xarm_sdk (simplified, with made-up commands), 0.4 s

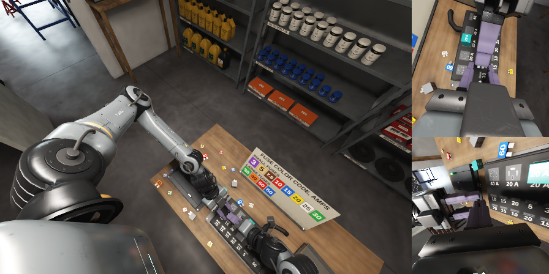R 308 35 125, -13 69 -71, 13 -70 -71, 4. L 303 61 113, 13 -69 -71, -98 -19 0, 31. Base. Camera 196 55 894, 26 40 -88, 84 -55 0
right.set_servo_cartesian([307.9, 35.2, 125.0, -135.2, 0.0, 10.8])
right.set_gripper_position(33)
left.set_servo_cartesian([302.8, 61.0, 112.9, 179.8, -45.0, -79.0])
left.set_gripper_position(278)
base.move(0.0, 0.0, 0.0)

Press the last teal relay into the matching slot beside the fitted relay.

right.set_servo_cartesian([309.5, 14.3, 123.9, -138.6, 4.2, 5.6])
right.set_gripper_position(0)
left.set_servo_cartesian([300.7, 83.7, 115.0, 179.8, -43.2, -78.8])
base.move(0.2, 0.1, 0.0)
